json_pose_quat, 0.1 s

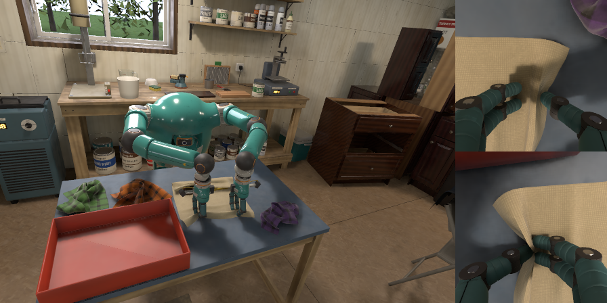R 630 -82 14, -3 0 -100, -100 7 3, 0, tips 0 -7 139, 12 10 142, -12 10 142. L 651 70 17, -3 0 -100, 100 -8 -3, 23, tips 0 20 144, 12 -20 146, -12 -19 146. Base. Camera 1330 -352 689, -79 40 -46, 40 91 11
{"right": {"position": [0.630, -0.082, 0.014], "rotation": [0.011, 0.682, -0.731, -0.008], "gripper": 0.000, "thumb": [0.000, -0.007, 0.139], "index": [0.012, 0.010, 0.142], "middle": [-0.012, 0.010, 0.142]}, "left": {"position": [0.651, 0.070, 0.017], "rotation": [0.011, -0.734, -0.679, 0.008], "gripper": 0.023, "thumb": [0.000, 0.020, 0.144], "index": [0.012, -0.020, 0.146], "middle": [-0.012, -0.019, 0.146]}, "base": [0.000, 0.000, 0.000]}

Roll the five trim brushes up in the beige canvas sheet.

{"right": {"rotation": [0.012, 0.682, -0.731, -0.009], "gripper": 0.026, "thumb": [0.000, -0.022, 0.145], "index": [0.012, 0.020, 0.146], "middle": [-0.012, 0.020, 0.147]}, "left": {"position": [0.651, 0.070, 0.016], "rotation": [0.012, -0.734, -0.679, 0.009], "gripper": 0.025, "thumb": [0.000, 0.022, 0.145], "index": [0.012, -0.021, 0.147], "middle": [-0.012, -0.021, 0.146]}}
